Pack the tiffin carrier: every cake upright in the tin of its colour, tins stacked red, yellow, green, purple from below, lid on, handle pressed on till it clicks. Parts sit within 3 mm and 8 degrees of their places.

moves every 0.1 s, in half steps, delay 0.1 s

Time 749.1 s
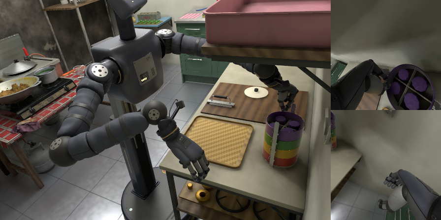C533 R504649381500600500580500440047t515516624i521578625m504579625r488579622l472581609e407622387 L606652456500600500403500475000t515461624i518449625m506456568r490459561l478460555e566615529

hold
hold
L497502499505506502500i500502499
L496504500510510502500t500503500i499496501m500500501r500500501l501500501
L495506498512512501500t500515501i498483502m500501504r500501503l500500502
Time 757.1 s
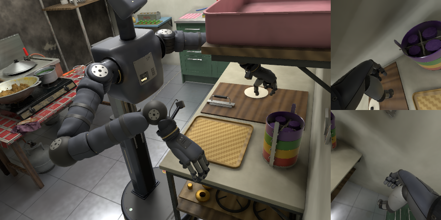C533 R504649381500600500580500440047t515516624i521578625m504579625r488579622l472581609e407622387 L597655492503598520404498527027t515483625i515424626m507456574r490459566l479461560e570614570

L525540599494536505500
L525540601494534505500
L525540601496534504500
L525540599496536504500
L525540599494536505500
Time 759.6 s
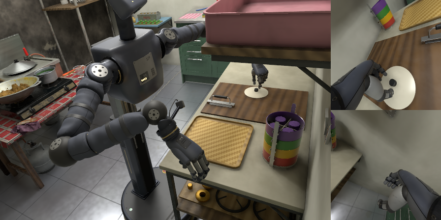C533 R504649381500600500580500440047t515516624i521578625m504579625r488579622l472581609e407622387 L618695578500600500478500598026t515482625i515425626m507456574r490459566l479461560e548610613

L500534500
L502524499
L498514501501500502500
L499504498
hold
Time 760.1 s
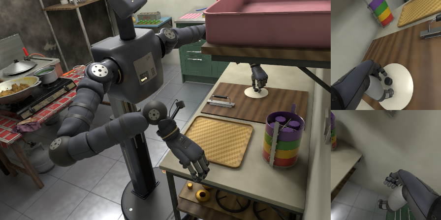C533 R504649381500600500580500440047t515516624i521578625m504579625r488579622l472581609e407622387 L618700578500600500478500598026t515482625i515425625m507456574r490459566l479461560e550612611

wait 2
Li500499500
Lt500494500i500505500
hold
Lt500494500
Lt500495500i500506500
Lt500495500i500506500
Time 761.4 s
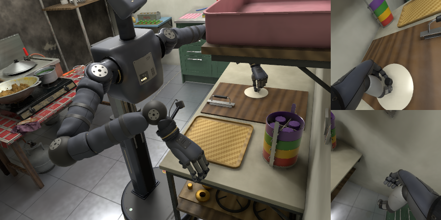C533 R504649381500600500580500440047t515516624i521578625m504579625r488579622l472581609e407622387 L618700578500600500478500598010t515472625i515436626m507456574r490459566l479461560e550612611

Lt500492498i501507498
Lt501485497i502511497m500500498r500500498l500500498
Lt502479495i503515495m500500497r500500497
Li503516495l501500497
Lt502482495m500500497r500500497
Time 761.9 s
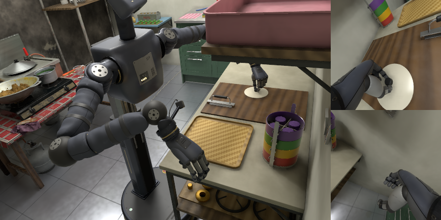C533 R504649381500600500580500440047t515516624i521578625m504579625r488579622l472581609e407622387 L618700578500600500478500597008t515470625i516438626m507456571r491460562l480461557e550612611

Li502517494m500500497r499500497l501500497
L498490496m500500497
L498468492m500500497r500500497l500500498
L498450470500496500500m500500497l500500498
L492442435500490500500
L487442410500486500500m500500497r500499498l500499498
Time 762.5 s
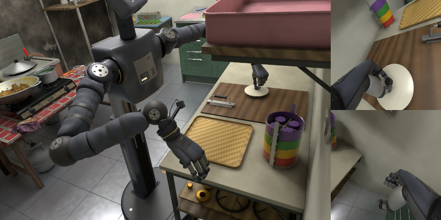C533 R505649381500600500580500440047t515516624i521578625m504579625r488579622l472581609e407622387 L618693573499600500476500597008t515471625i515438626m507456567r491460559l479461554e548607614

L486444404500486500500
L487446402498486501500
L488448403498484501500m500499498r499499499l500499499
L488448403498484501500
L488446403500486500500
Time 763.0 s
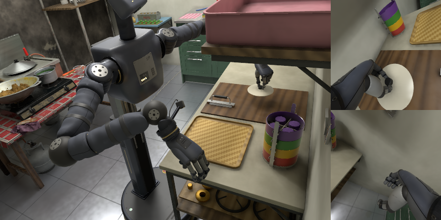C533 R504649381500600500580500440047t515516624i521578625m504579625r488579622l472581609e407622387 L615679547499600500463500593009t515471625i515438626m507455563r490459557l479459552e548605614

L488446403500486500500r500499499l500499499
L488448403498484501500
L486450404498484501500
L486448404500486500500
L488446403500486500500e539500447
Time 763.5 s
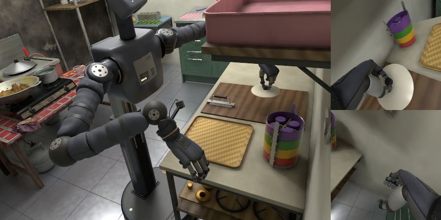C533 R504649381500600500580500440047t515516624i521578625m504579625r488579622l472581609e407622387 L612665521500600500451500587009t515471625i515438626m507455563r490458556l478458551e555607605

L488448403500484500500
L487448402500484500500
L486448404500486500500
L486446404500486500500
L488448403500486500500
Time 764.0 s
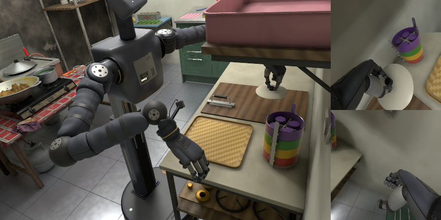C533 R504649381500600500580500440047t515516624i521578625m504579625r488579622l472581609e407622387 L609651495500600500439500579009t515471625i515438626m507455563r490458556l478458551e566606587

L487452402500486500500e530484412
L486458400500484500500e526478407
L487470397500484500500
L485484393500484500500
L485494393499484498500
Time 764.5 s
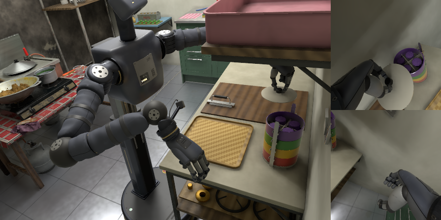C533 R504649381500600500580500440047t515516624i521578625m504579625r488579622l472581609e407623387 L605640468499600500428499570009t515471625i515438626m507455563r490458556l478458551e572603560

L486498395499484498500
L489498410499488498500
L490498436500490500500
L493500463
L497500486
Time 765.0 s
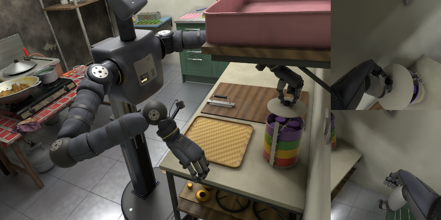C533 R504649381500600500580500440047t515516624i521578625m504579625r488579622l472581609e407623387 L602640444499600500421499561009t515471625i515438626m507455563r490458556l478458551e570602539

hold
hold
hold
L500516500
L500534500
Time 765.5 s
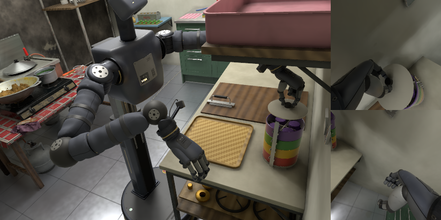C533 R504649381500600500580500440047t515516624i521578625m504579625r488579622l472581609e407623387 L603640444500600500421500561009t515471625i515438626m507455563r490458556l478458551e570603538

L501548502
L502550504
L500542504
L499530503
L500522500
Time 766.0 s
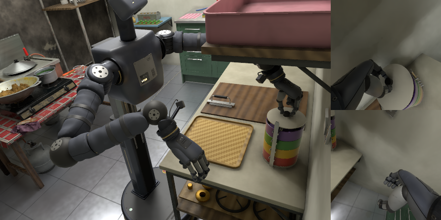C533 R504649381500600500580500440047t515516624i521578625m504579625r488579622l472581609e407623387 L603653444500600500421500561009t515471625i515438626m507455563r490458556l478458551e570609539

L500516500
L500508500
hold
L498502501500498500500
hold
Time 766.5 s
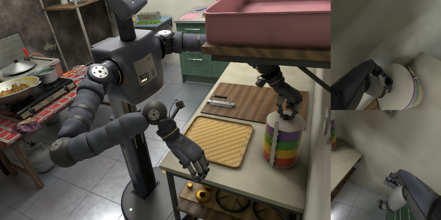C533 R504649381500600500580500440047t515516624i521578625m504579625r488579622l472581609e407623387 L603655444500600500421500561009t515471625i515438626m507455563r490458556l478458551e570610539

L500502500
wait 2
L500500500
hold
L497500499
L496500497
L496500497
L496500497
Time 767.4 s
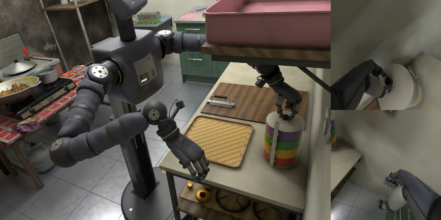C533 R504649381500600500580500440047t515516624i521578625m504579625r488579622l472581609e407623387 L602655444500600500420500560009t515471625i515438626m507455563r490458556l478458551e570610539

hold
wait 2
L497500499
L496500497
hold
hold
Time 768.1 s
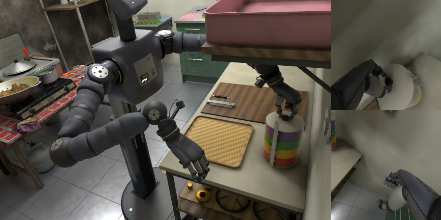C533 R504649381500600500580500440047t515516624i521578625m504579625r488579622l472581609e407623387 L602655443500600500420500560009t515471625i515438626m507455563r490458556l478458551e570610539

L499500498
hold
hold
hold
hold
hold
L501500502
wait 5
L501502502
hold
hold
hold
Lt501491498i501508498
Lt500499500i500501500
Lt500502500i500499500
Lt500503500i500497500
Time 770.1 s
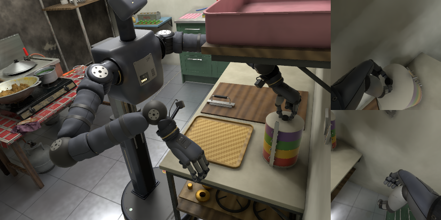C533 R504649381500600500580500440047t515516624i521578625m504579625r488579622l472581609e407623387 L602655443500600499420500560011t515472625i515437626m507455563r490458556l478458551e570610539

Lt500504500i500496500
Lt500507499i499491499m500500502r500501502l500501501
Li500489499m500500504r500503503l501503503
L500502500t500503499i500490499m500501506r500502506l500501504
Lm499500506r500501504l500501503
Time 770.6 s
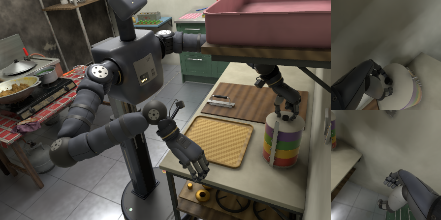C533 R504649381500600500580500440047t515516624i521578625m504579625r488579622l472581609e407623387 L602655443500600500420500560023t515479624i515427625m507455566r490460558l478460553e570610539

Lm499500506r500500503l501501506
Lt500498500i500498500m500501505r500500505l501501505
Lt501492499i501506499m500501502r500500503l501500503
L500486500t501487498i501513499m500501498r500499499l500499498
L500464500t501486497i501514498r500500497l501500497e502476504
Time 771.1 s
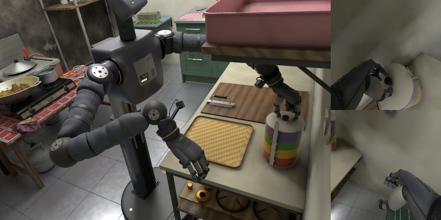C533 R504649381500600500580500440047t515516624i521578625m504579625r488579622l472581609e407623387 L602654443500600500420500560014t516472623i516429624m506456572r490460564l479461558e570610539

L495442509497504499500t501491498i501511498m500500497r500500497l501500497
L489432528497508499500t499511502i499494502m500500502r500500502l500500502
L482444554495518498500m500500502r500500502l500500502
L472474583493528499500
L466502602491534500500m500500502r500500502l500500502
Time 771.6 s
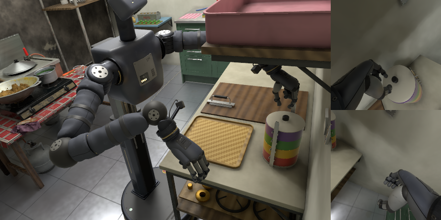C533 R504649381500600500580500440047t515516624i521578625m504579625r488579622l472581609e407623387 L598641453501600496429504570019t515477624i515429626m506457572r490460564l479461558e572605553

L464516607490536498500m500500502
L463524605490538498500r500500502e477512639
L464530603490536498500e466508630
L465536600491536500500e457506621
L465542600491536500500e449500614
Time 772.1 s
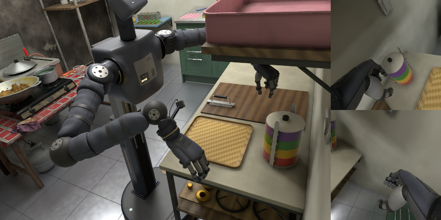C533 R504649381500600500580500440047t515516624i521578625m504579625r488579622l472581609e407623387 L589646478501599487453511587021t515479624i515428626m506457574r490460566l479461560e565608588

L466544599490534498500
L466544599490534498500
L466544599491534500500
L466544597491534500500
L467544596491534500500
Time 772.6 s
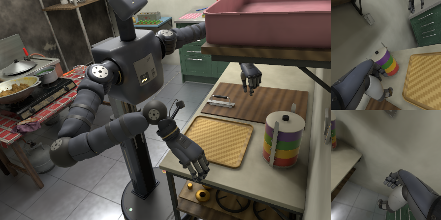C533 R504649381500600500580500440047t515516624i521578625m504579625r488579622l472581609e407623387 L579658504497598479483520596021t515479624i515428626m506457574r490460566l479461560e548605613

L468544598493536499500
L468546598492536497500
L467544596490534498500
L467542596490534498500
L467542596490536498500
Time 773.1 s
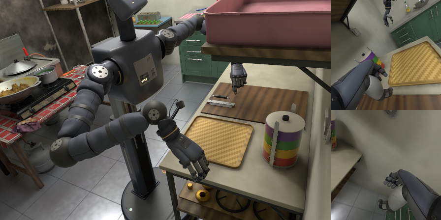C533 R504649381500600500580500440047t515516624i521578625m504579625r488579622l472581609e407623387 L568670533490596472517529594021t515479624i515428626m506457574r490460566l479461560e536598624

L468542594490536498500
L468542594492534497500
L473538580493530499500
L480528559496522500500
L487516533497514499500
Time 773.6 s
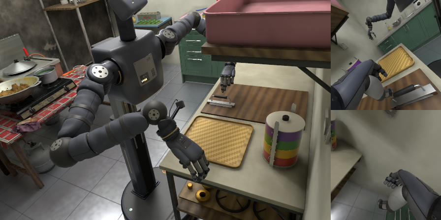C533 R504649381500600500580500440047t515516624i521578625m504579625r488579622l472581609e407623387 L561680554484593468541536584021t515479624i515428626m506457574r490460566l479461560e533596626

L494506514
hold
hold
hold
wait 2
L501500497
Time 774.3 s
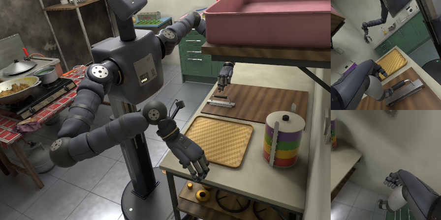C533 R504649381500600500580500440047t515516624i521578625m504579625r488579622l472581609e407623387 L560681557483593468544536582021t515479624i515428626m506457574r490460566l479461560e533596626

hold
hold
hold
L497522499
L498544496
L498548496
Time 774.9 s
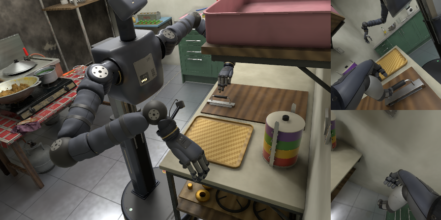C533 R504649381500600500580500440047t515516624i521578625m504579625r488579622l472581609e407623387 L559684556483593468544536582021t515479624i515428626m506457574r490460566l479461560e535598624

L499542498
L500524500
L500508500502502499500
hold
L498498501500500500500
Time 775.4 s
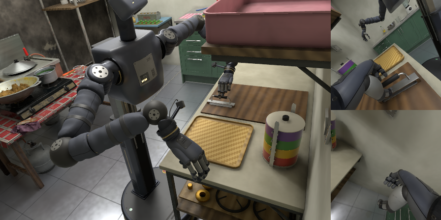C533 R504649381500600500580500440047t515516624i521578625m504579625r488579622l472581609e407623387 L560691556483594469545535582021t515479624i515428626m506457574r490460566l479461560e538600622

L500498500
L500500500
Lt501495500i500506500
Li500507500
Lt500495500i500507499
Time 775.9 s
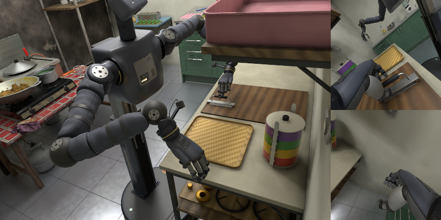C533 R504649381500600500580500440047t515516624i521578625m504579625r488579622l472581609e407623387 L560691556483593469545536582016t515475624i515432626m506457574r490460566l479461560e538600623

Lt500496500i500507499
Lt499496500i500506500
Lt500496500
Lt500496500i501505500
Lt500495500i501506500
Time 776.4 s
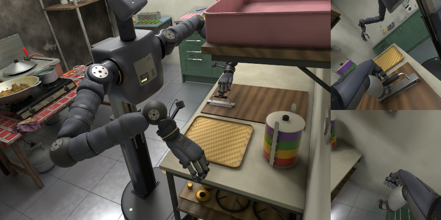C533 R504649381500600500580500440047t515516624i521578625m504579625r488579622l472581609e407623387 L560691556483593469545536582006t515469625i516440626m506457574r490460566l479461560e538600623

Lt500495500i500503500
Lt500496499i500505498
Lt501491497i502510496m500500498r500499498l500500498
Lt502486495i503515494m500500497r500500497
Lm500500497l501500497
Lt501485496i502515495m500500497r500500497
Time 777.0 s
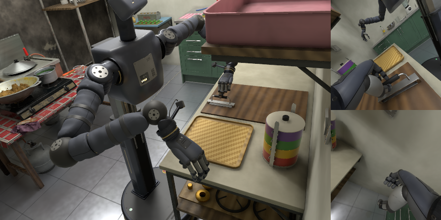C533 R504649381500600500580500440047t515516624i521578625m504579625r488579622l472581609e407623387 L560691556483593469545536582003t515468624i517442625m506457572r490460564l479461558e538600623

L500496500m500500497r500500497l501499497
L502476495500498500500m500500497r500500497
L505454484500496500500
L513442458500486500500t502485495m500500497r500500497l500500498
L523438433500478500500
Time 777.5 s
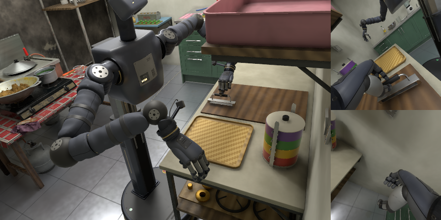C533 R504649381500600500580500440047t515516624i521578625m504579625r488579622l472581609e407623387 L561683552485594468540535584003t515468625i516443626m506456567r490460560l479460554e535598624

L528438417500474500500
L531440413500472500500m500500497r500499498l500499498
L531442413498470501500
L529440414497470499500
L529440414499472498500m500499499r499499499l500499499
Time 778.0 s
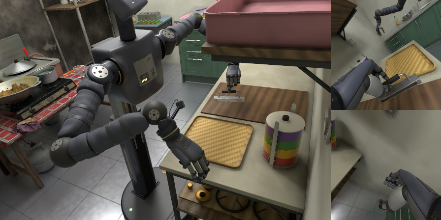C533 R504649381500600500580500440047t515516624i521578625m504579625r488579622l472581609e407623387 L570667529493594465518535592003t515468624i516443626m506456564r491459557l479459552e537598623

L529440414500472500500
L529442414498472501500
L529442414498472501500r500498499
L528440412500470500500
L528440412500470500500
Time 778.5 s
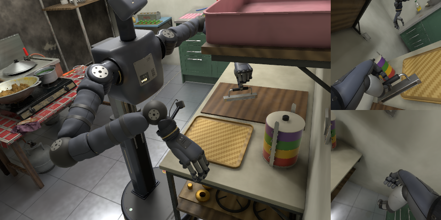C533 R504649381500600500580500440047t515516624i521578625m504579625r488579622l472581609e407623387 L578653508501594465496535594004t515468624i516443626m507455563r490457556l478458551e546604616

L529440414498472501500e552512447
L531442413500472500500e555506435
L533442413500470500500
L532448411500468500500
L533454408500468500500
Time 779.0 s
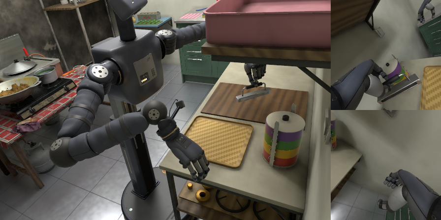C533 R504649381500600500580500440047t515516624i521578625m504579625r488579622l472581609e407623387 L587636482512594467469535588004t515468624i516443626m507455563r490457556l478458551e560607598

L533466404500466500500
L535478400500466500500
L535488400500466500500
L535496400500466500500
L532500406500468500500e514504384
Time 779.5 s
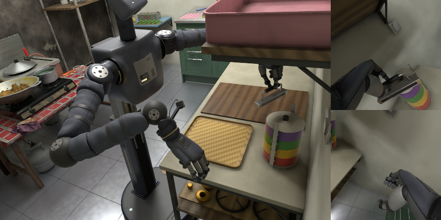C533 R504649381500600500580500440047t515516624i521578625m504579625r488579622l472581609e407623387 L597630455521593471444535575004t515468624i516443626m507455563r490457556l478458551e571609567

L525504428500474500500e506498408
L518504451502482499500
L509504478502490499500
hold
hold
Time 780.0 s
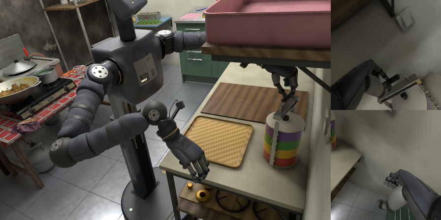C533 R504649381500600500580500440047t515516624i521578625m504579625r488579622l472581609e407623387 L601630443525594475434535567004t515468624i516443626m507455563r490457556l478458551e572608552

L501502502
hold
L500502500
L502504504496500502500
L504508507495500503500
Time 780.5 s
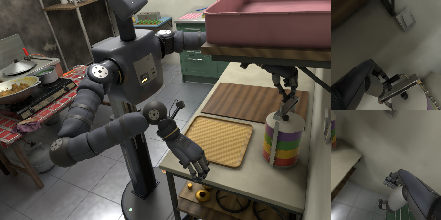C533 R504649381500600500580500440047t515516624i521578625m504579625r488579622l472581609e407623387 L601630443525594475434535567004t515468624i516443626m507455563r490457556l478458551e572609552

L504512507
L503512505498500501500
hold
hold
L499498498
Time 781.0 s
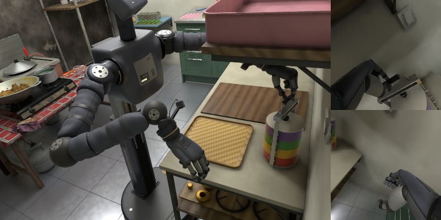C533 R504649381500600500580500440047t515516624i521578625m504579625r488579622l472581609e407623387 L602633444524593472434536566004t515468624i516443626m507455563r490457556l478458551e572611554

hold
Lt503485495i502514495
L498500501501498502500
L497500499
L499502498
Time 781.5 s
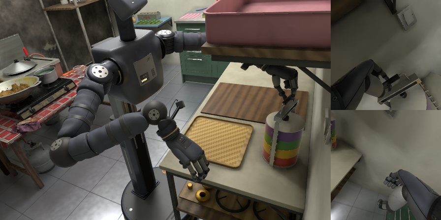C533 R504649381500600500580500440047t515516624i521578625m504579625r488579622l472581609e407623387 L602633444523593473433535565004t516468624i516443626m507455563r490457556l478458551e572611553

L500504500
L500506500
L498506501
L498506501
L498506501
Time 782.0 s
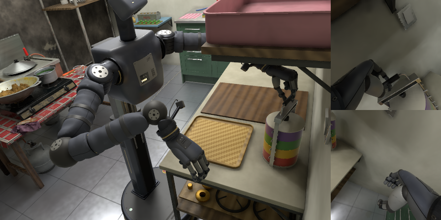C533 R504649381500600500580500440047t515516624i521578625m504579625r488579622l472581609e407623387 L602634444523593473433535565004t516468624i516443626m507455563r490457556l478458551e572611553

hold
hold
hold
hold
hold
